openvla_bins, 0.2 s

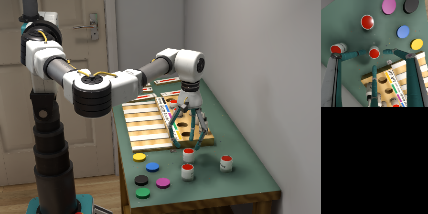R 97 124 1523, 0 90 43, -69 -31 66, 59, tips 0 -36 200, 31 18 199, -31 18 200. Base. Camera 842, -1 -90 -43

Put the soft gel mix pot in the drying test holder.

128 128 128 128 128 128 86 128 128 128 128 128 128 128 128 128 128 128 128
